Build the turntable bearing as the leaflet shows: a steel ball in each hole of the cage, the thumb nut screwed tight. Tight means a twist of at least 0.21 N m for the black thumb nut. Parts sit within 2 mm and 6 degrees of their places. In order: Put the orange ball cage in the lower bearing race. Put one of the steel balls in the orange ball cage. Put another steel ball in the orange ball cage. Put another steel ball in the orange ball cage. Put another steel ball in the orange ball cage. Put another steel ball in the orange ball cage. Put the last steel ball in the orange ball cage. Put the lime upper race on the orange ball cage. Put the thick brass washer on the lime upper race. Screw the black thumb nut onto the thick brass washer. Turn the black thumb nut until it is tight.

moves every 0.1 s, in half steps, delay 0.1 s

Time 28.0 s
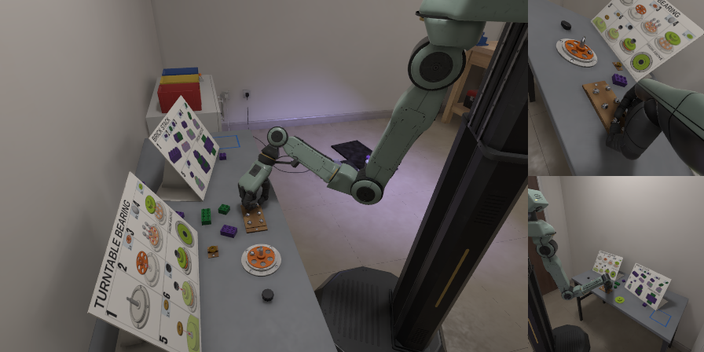C534 R493674457500600500426500433003t522538628i525568630m508552584r487549575e586644447

R505430481504500502500m500500496r500501497
R511446447510500508500m500500497r500501497
R516472416514500512500
R519490403516500516500m500501498r500501498
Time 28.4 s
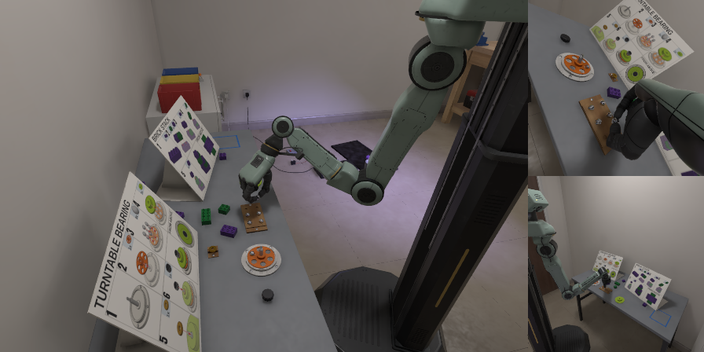C534 R494661449495600505426500433003t522538629i525568631m508552580r487550571e585644446

R520498404516500516500
R519500410515500514500
R517502418514500515500
R516502421513498513500
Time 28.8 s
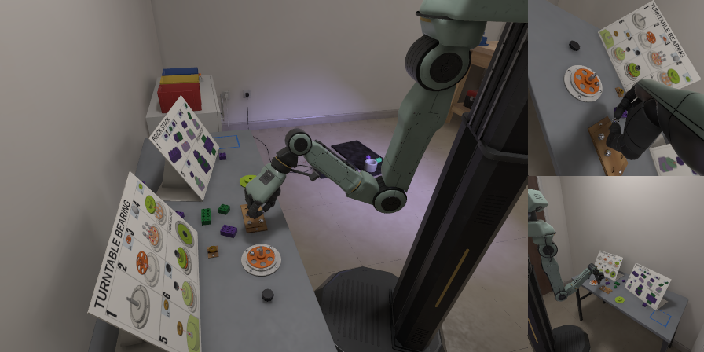C534 R497660429484597519425501434003t522538629i525568631m508553578r487550569e599646439

R515502424513498513500
R514502426513500513500
R514504426512500512500
R514508426512498512500
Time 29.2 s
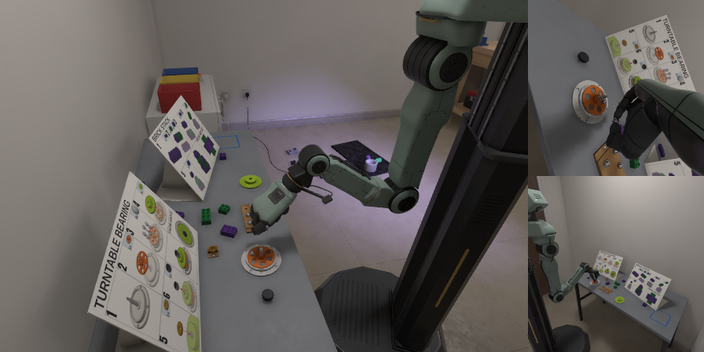C534 R500661413475592529425500434003t522538629i525568631m508553578r487550569e607646439

R514516426512498512500
R511524440509500511500
R506538464506500506500
R504536484502498503500
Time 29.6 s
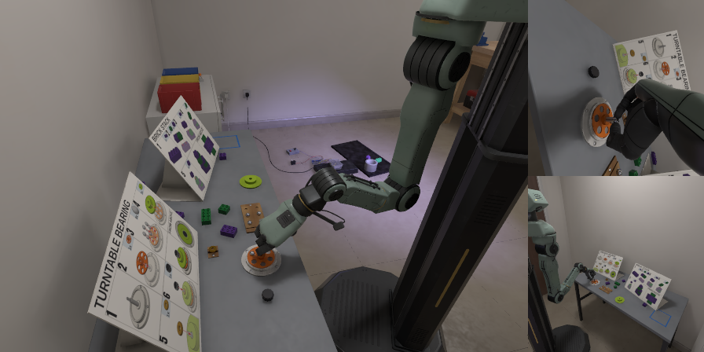C534 R503665399467587537425500434003t522538629i525568631m508553578r487550569e609646441

R501518495
hold
hold
R500512500
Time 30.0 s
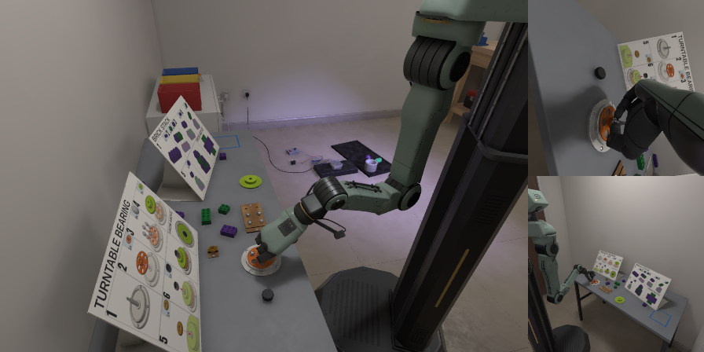C534 R503668398466587537426500433003t522538629i525568631m508553578r487550569e611646442

R499526498
R499526498
R500518500t501503499i500497499
R500510500t500501500i500499500
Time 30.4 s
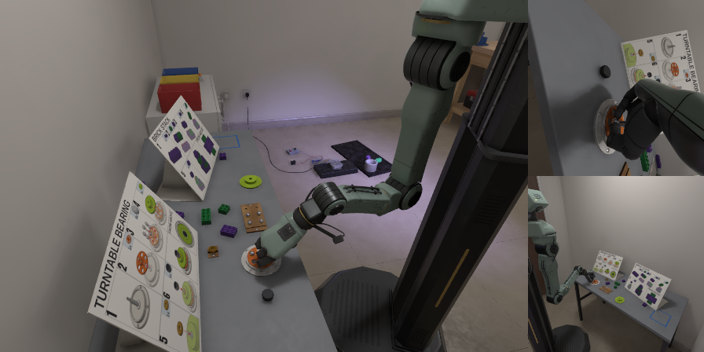C534 R503673398466587537426500433003t522538629i525568631m508553578r487550569e611646443

Rt500499500i500501500
hold
Ri500501499
Rt500499500i500501500
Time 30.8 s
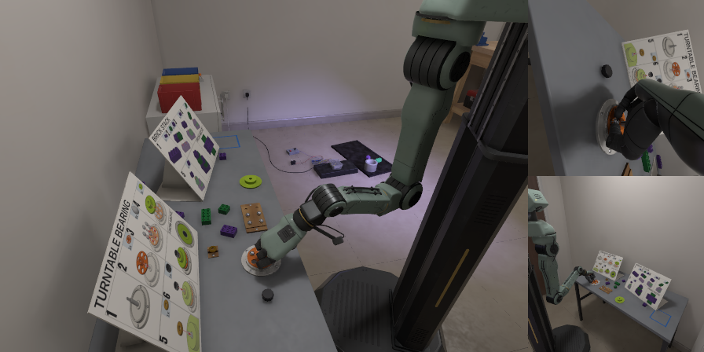C534 R503674397466587537426500433005t522537629i525569631m508553578r487550569e612646443

Rt500497500i499505500m500499503r500499503
Rt500496500i499507500m500499507r500499506
Rt500499500m500500507r500499507
R500478500t500501500m500500507r500499506
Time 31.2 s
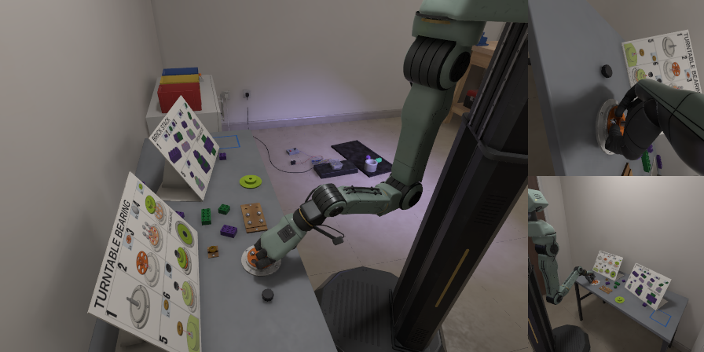C534 R503674397466587537426500433011t522534629i524575631m508552583r487549574e612646443

R499452503r500499504
R492436518495500496500m499500503
R484436540492500491500r500500501
R477456555488500488500m500500501r500500501
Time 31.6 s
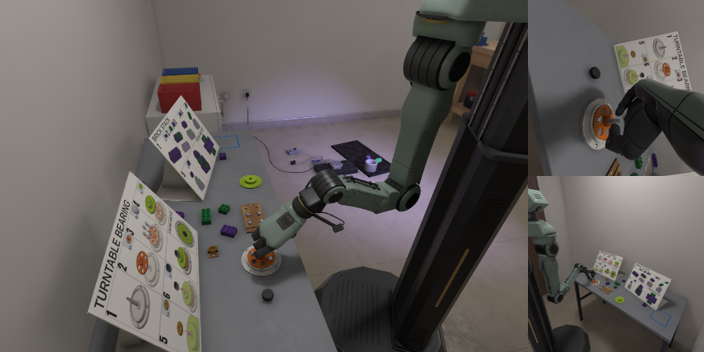C534 R502663400468588535426499433010t522535629i524577631m508552588r487548579e609646441

R473482565486502488500
R474496569487502487500m500500501
R472498570486500485500
R469498574484500484500
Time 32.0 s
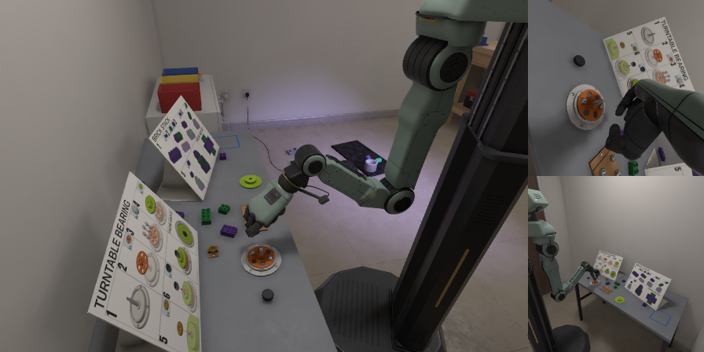C534 R497659414477594525426500433010t522535629i524577631m508552589r487548580e603647438

R469498577485502486500
R467500582484502484500
R464500589483502482500
R463510591483500482500
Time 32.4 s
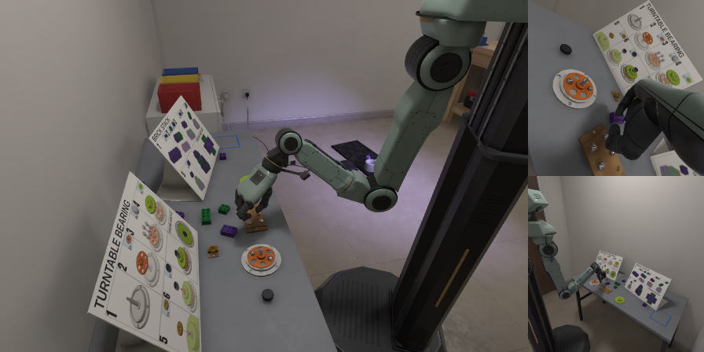C534 R490660431489599512426499433010t522535629i524577631m508552590r487548580e591646439

R465526586483500482500
R475540564487502487500
R489550532494502494500
R498540508
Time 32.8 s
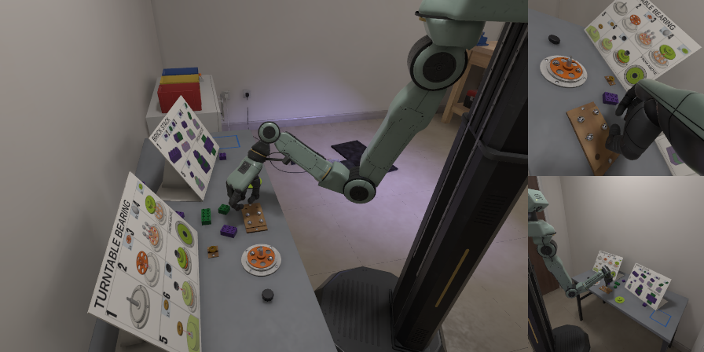C534 R484666447500600500426500433010t522535629i524577631m508552590r487548580e578643446

hold
R499502498
hold
hold
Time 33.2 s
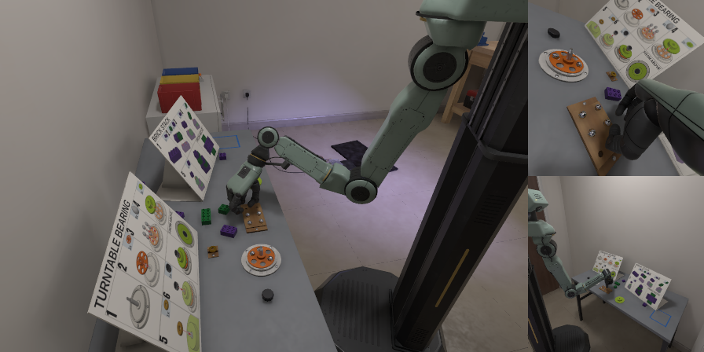C534 R484670447500600500425500433010t522535629i524577631m508552590r487548580e579643446

R504508495
R507522489
R507530489
R504528495
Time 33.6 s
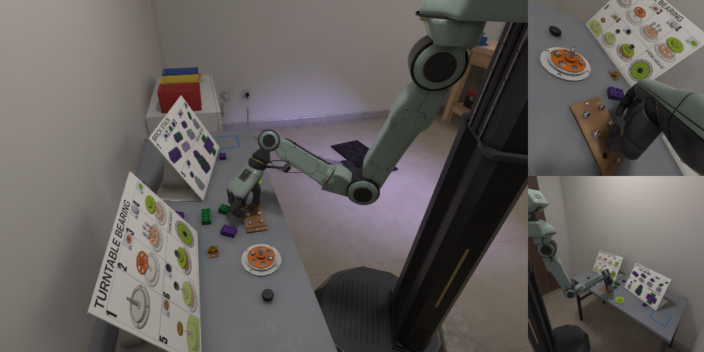C534 R485673446500600500425500433010t522535629i524577631m508552590r487548580e581644446

R500518500t500504500i500496500
R500508500t500505500i500495500
R500502500i500495500
Rt501498500i501495500
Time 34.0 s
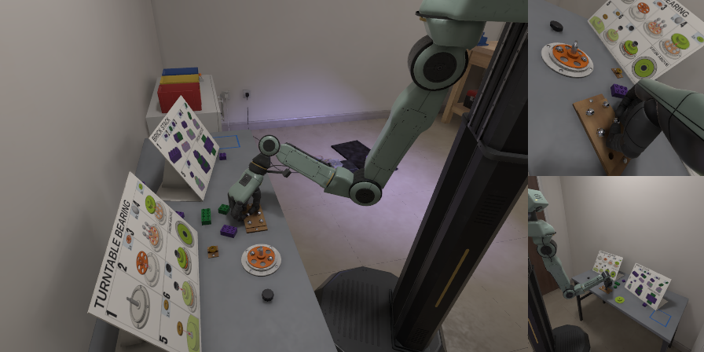C534 R485677446500600500425500434005t522539629i524573631m508552590r487548580e583644445

Ri501495500
Ri500495500
Rt500500499i500499499
Rt500503498i500498498m500500498r500500498
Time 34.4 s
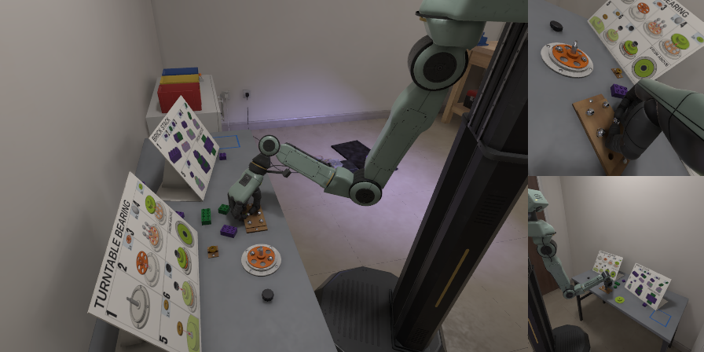C534 R485677445500600500425500434005t523536629i524568631m508552590r487548580e583644445

Rt500504499m500500496r500500496
R500488500t500504499i500497499
R502468499m500500496r500500496
R506458487500508500500t500504499i500496499m500500496r500500497
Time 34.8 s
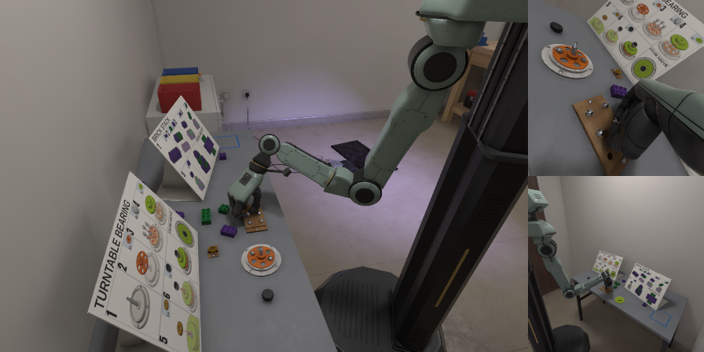C534 R485676445500600500425500434003t522538628i525568630m508552586r487548576e582644445

R513460471499522498500m500500496r500500497
R518474457500532500500i501496498m500500496r500501497
R520490451500534500500m500500496r500501497
R522498450500536500500
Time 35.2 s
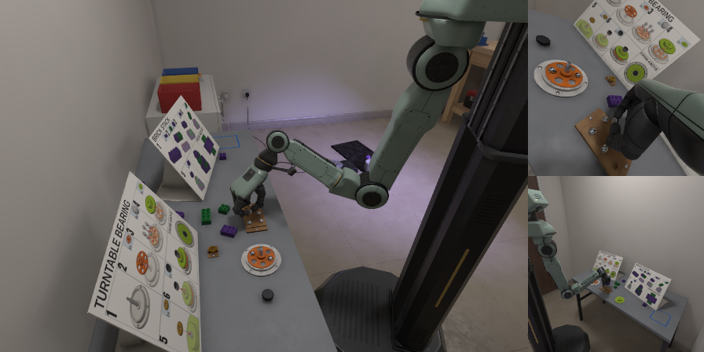C534 R488668438500600500414500448003t522538628i525568631m508552581r487549572e587645442

R523500452500536500500t501504499m500501498r500501498
R523500449500536500500
R522500450498536501500
R522500450498536501500
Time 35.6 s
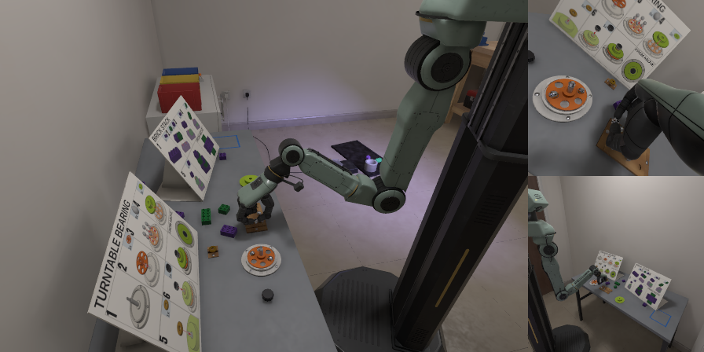C534 R493667427500600500403500474003t522538629i525568630m508553578r487550569e597646439

R522500450500536500500
R522500450500536500500
R522500450500536500500
R522500450500536500500
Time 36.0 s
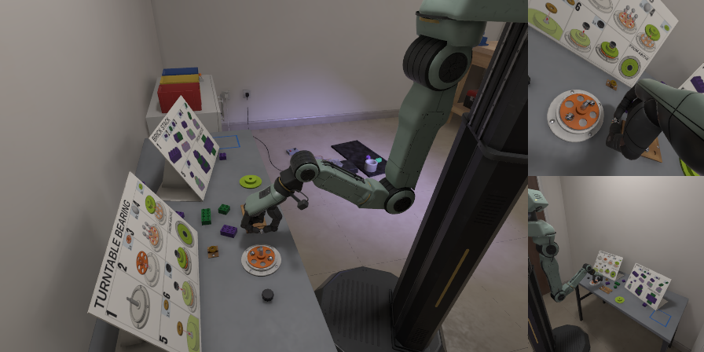C534 R498667416500600500400500502003t522538629i525568630m508553578r487550569e604647438

R522502450499534498500
R518504457499530498500
R514508469500524500500
R508508482500514500500
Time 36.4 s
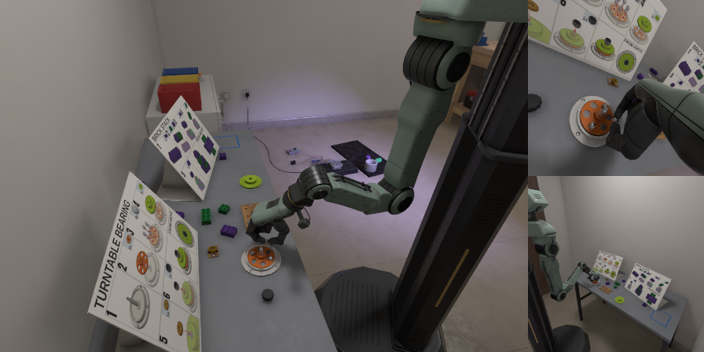C534 R502668406500600500404500527003t522538629i525568630m508553578r487550569e603647438

hold
R500500500499500498500
R500500500
hold
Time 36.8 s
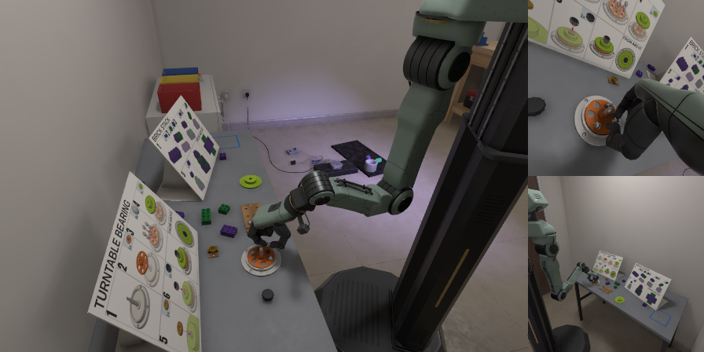C534 R503669405500600500405500531003t522538629i525568630m508553578r487550569e602646437

R500510500
R498522501
R498526501
R498522501i500497499r500501500
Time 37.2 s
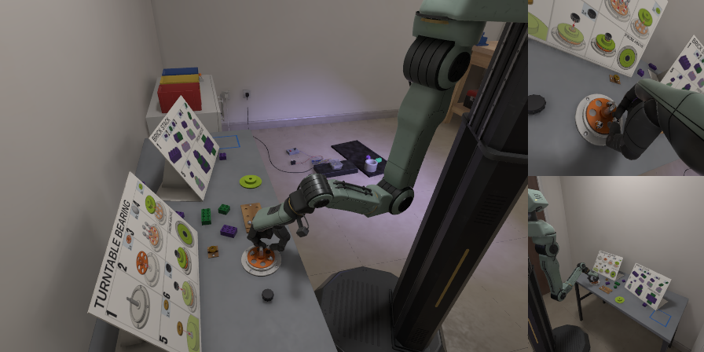C534 R503672405500600500405500531003t522538629i525568630m508553578r487550569e603647437

R500516500t500502499i500498499
R500508500t500499500i501500500r500499500
Ri500501500r500499500
Rt500499500
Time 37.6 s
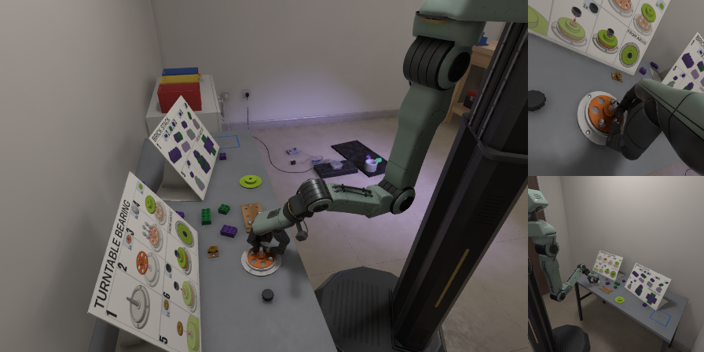C534 R502675405500600500405500531005t522537629i525568631m508553578r487550569e604647438

Rt500499500i499501500
Rt500498500i499505500m500499503r500500503
Rt500497500i499508500m500499506r500499506
Rt500498500m500499508r500499507
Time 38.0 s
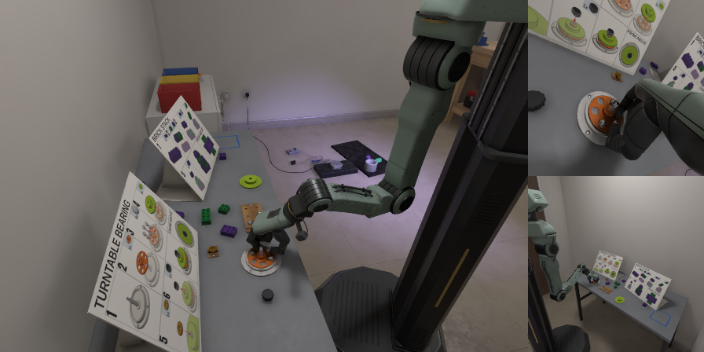C534 R502675405500600500405500531008t522536629i524572631m508553580r487550571e604647438

R500488504t500501500m500500507r500499506
R499468510m500500505r500500504
R497464530r500500503
R492474561500502500500m500500502
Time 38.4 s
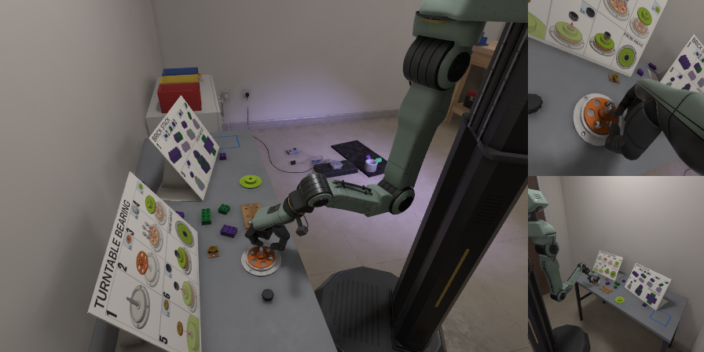C534 R502671407500600500405500531010t522536629i523577631m508552588r487549578e603647438

R488486582
R489496590
R490500592
R489500590501502502500
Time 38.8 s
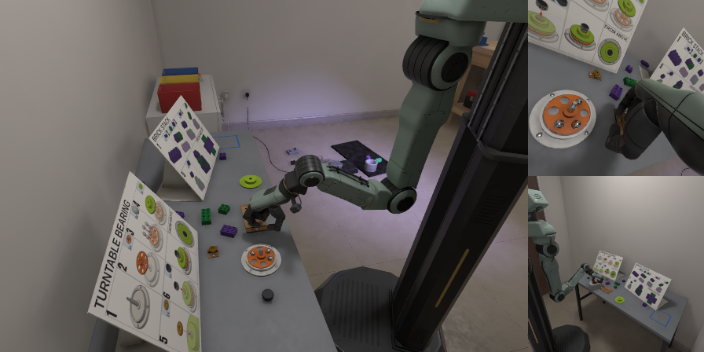C534 R500668425501600499405501531010t522536629i523577631m508552589r487549580e605647438

R488500589
R489502588503502501500
R490506573
R492510553
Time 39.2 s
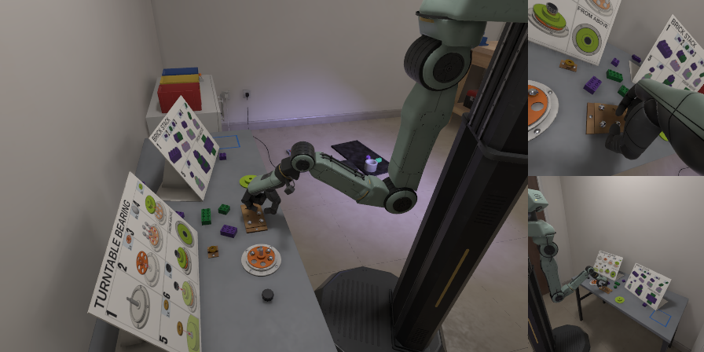C534 R497668444500600499405500532010t522536629i523577631m508552589r487549580e606647438

R495510531
hold
R501500502500502500500
hold
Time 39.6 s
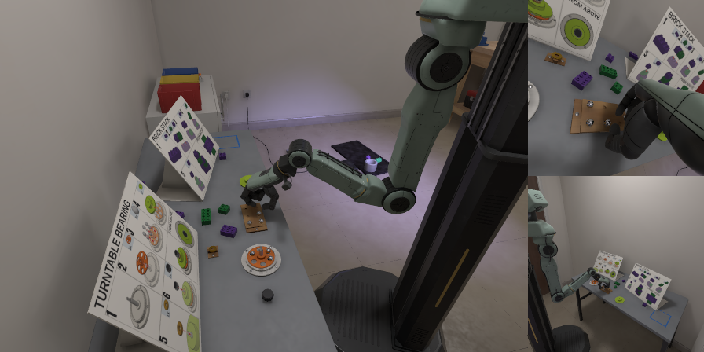C534 R496670450500600500405500533010t522536629i523577631m508552589r487549580e605647438

R500500500
R497510495
R494524490
R496530489
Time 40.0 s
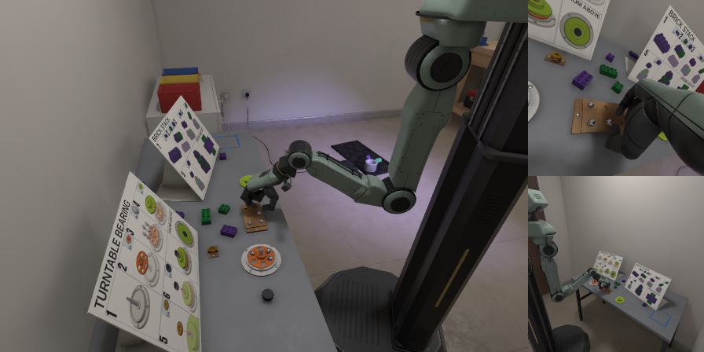C534 R496672449500600500406500533010t522536629i523577631m508552589r487549580e605647438

R499526494i500499500
R499518498t500503500i500496500
R500508500t500504500i501495500
Rt500504500i501494500
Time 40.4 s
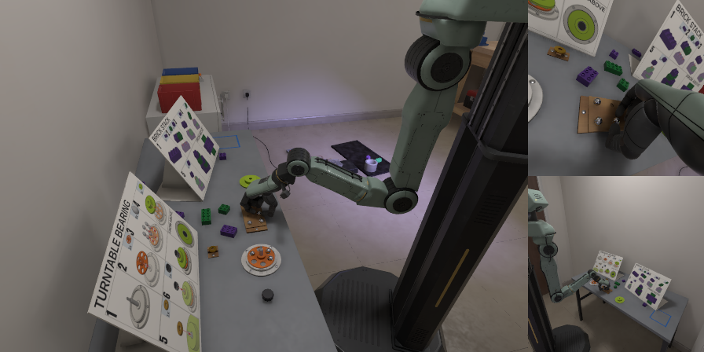C534 R496677448500600500406500533007t522537629i524575631m508552589r487549580e607646438

Ri501494500
Rt500497500i500495500
Rt500498499i500499499
Rt500502498i500498498m500500497r500500498
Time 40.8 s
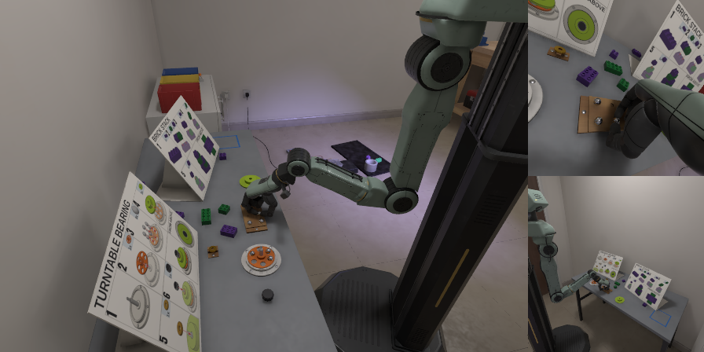C534 R496676448500600500406500533004t522538629i524569632m508552589r487549580e607646438

Ri501498498m500500496r500500496
Rt501504499i501496499
R500486500m500500496r500500496
R500466500m500500496r500500497
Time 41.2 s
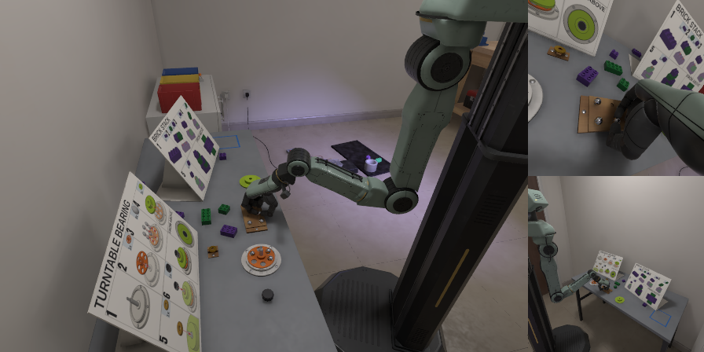C534 R496677448500600500406500533003t522539628i525569630m508552586r487549576e607646438

R499444494502500499500t500504499i500496498m500500496r500500497
R497428483503500498500m500500496r500501497
R498440462508500498500r500501497
R496468435513500495500i501496498m500501497
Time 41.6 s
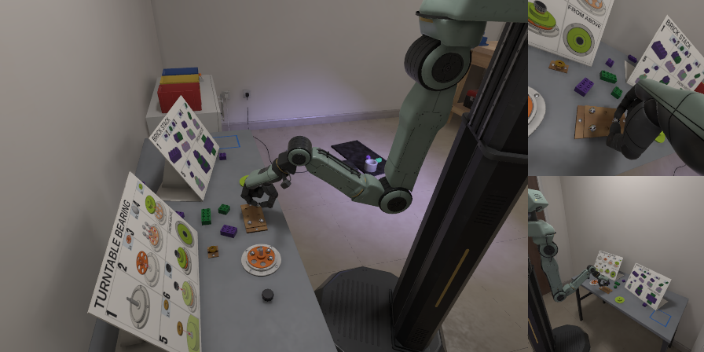C534 R495665447500600501406500533002t522539629i524568631m508552581r487549572e602646438

R493486418515500494500r500501498
R491494410517500493500
R493498406518500492500
R494500399518498492500
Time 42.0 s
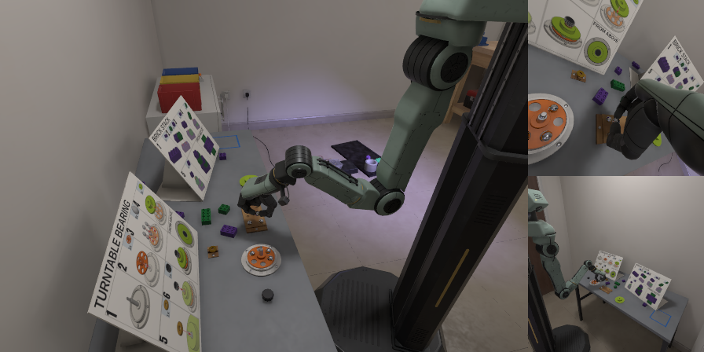C534 R494661428505599515406500534003t522539629i525568631m508553578r487551569e594646436

R491500391518498492500
R491506391519500493500
R492516393519500493500
R496528419515500494500
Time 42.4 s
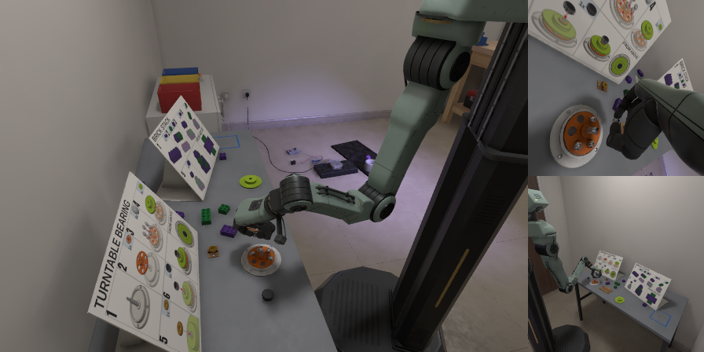C534 R493662405510595530406499534003t522539629i525568631m508553578r487551569e584644426

R499540454507500496500
R499536482501498497500
hold
hold
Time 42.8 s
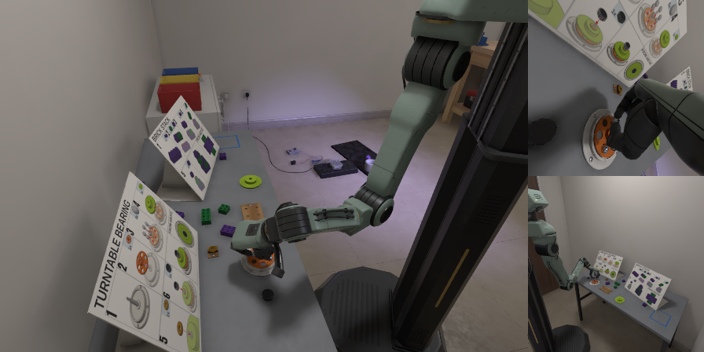C534 R493668396513593536406500533003t522539629i525568631m508553578r487551569e580642419

hold
R500504500
R498514501
R497526502
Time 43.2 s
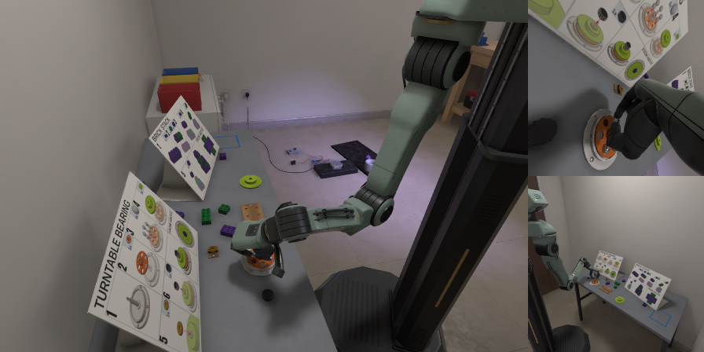C534 R493669396512593535406500533003t522539629i525568631m508553578r487551569e580642419

R499526503
R500520500t501503499i500497499
R500510500t500501500i500499500
R500504500t500499500i500501500
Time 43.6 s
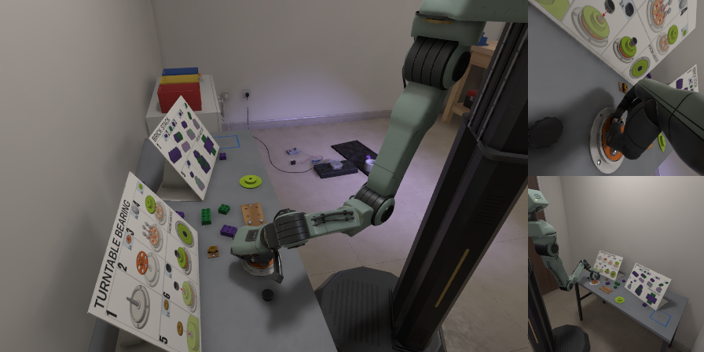C534 R492674396513593535406500533003t522539629i524568631m508553578r487551569e581642420

hold
Ri500501499
Rt500499500i500501500
Rt500496500i499505500m500500502r500499502
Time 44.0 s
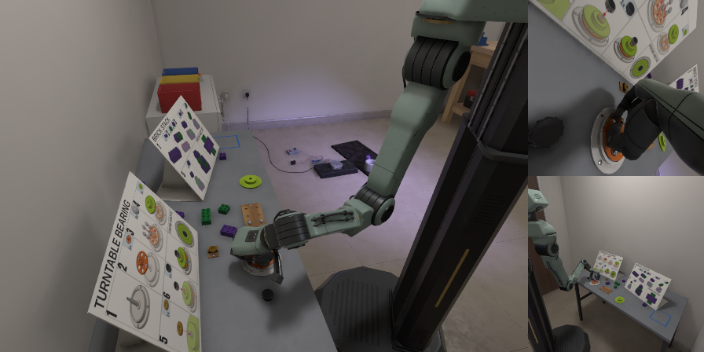C534 R492675396512593535406500533004t522538629i525569631m508553578r487551569e581642420

Ri499507500m500499505r500499505
R500498500t500498500m500500507r500499506
R500480500t500501500m500500507r500499506
R501454502m500500506r500499505
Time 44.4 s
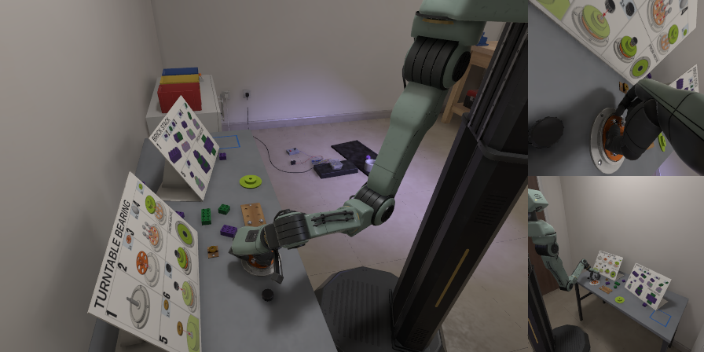C534 R492674396513593535405500533011t522534629i524576631m508553584r487549575e581642420

R502442511498494501500
R503442524496484500500m500500502r500500502
R504462535492474502500m500500501
R505484544489468502500r500500501
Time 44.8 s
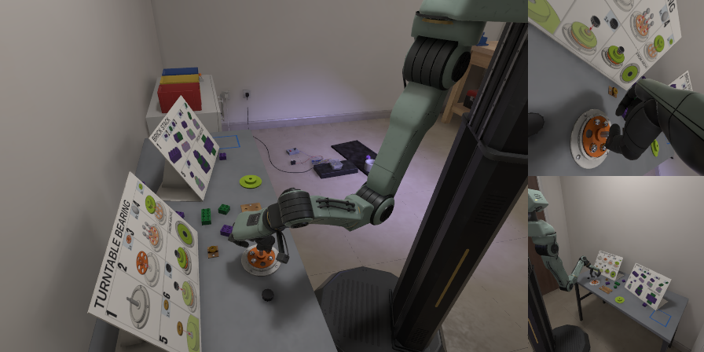C534 R492662399508594533403500524010t522536629i524577631m508552589r487548579e581642421

R507498547489468502500
R505500548489468502500
R504500546488466500500
R504500546488466500500
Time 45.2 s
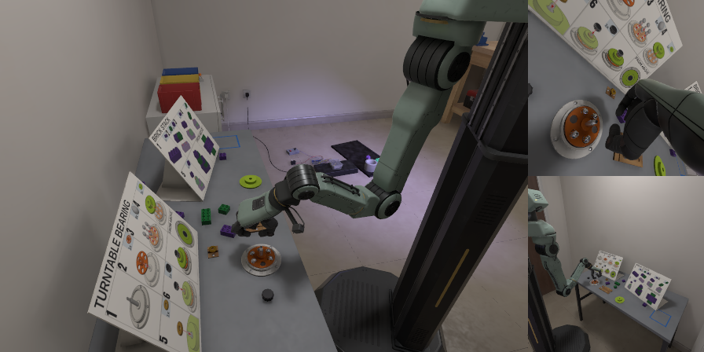C534 R493661409500596526400500499010t522536629i524577631m508552589r487548580e590645431

R504500546488468500500
R504500546490468499500
R504500546489466497500
R504500546489466497500
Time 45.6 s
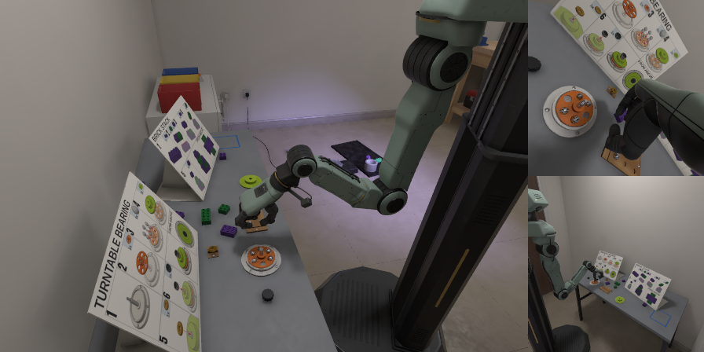C534 R494661419496598517404500473010t522536629i524577631m508552589r487548580e597646436

R504498546489468497500
R504500546490468494500
R501500546491466493500
R501500546491466493500
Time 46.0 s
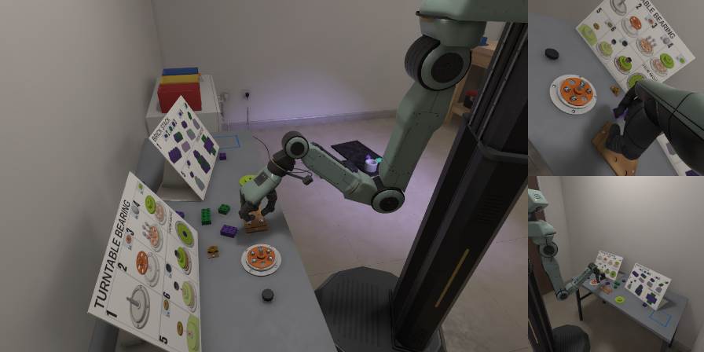C534 R495661429495600508414500449010t522536629i524577631m508552589r487548580e596646439

R501510546490468492500
R500524544492470491500
R501536530494478494500
R501544513498490497500
